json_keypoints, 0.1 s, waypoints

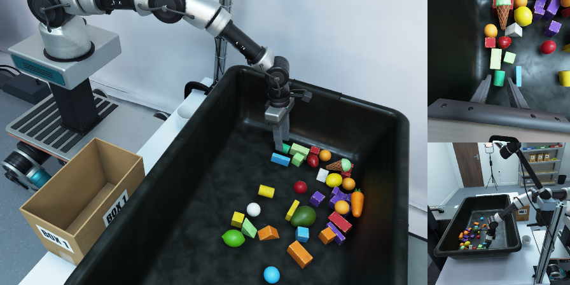R 748 150 594, 27 2 -96, -9 -99 -5, 44. Camera 825 -665 1376, -26 64 -72, 90 43 6
{"arm": {"points": [715.7, 147.1, 710.0, 750.6, 181.9, 596.0, 744.7, 118.2, 592.7]}}

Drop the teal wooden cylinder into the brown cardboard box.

{"arm": {"points": [715.4, 146.6, 694.7, 750.7, 181.5, 580.9, 744.8, 117.9, 577.5]}}
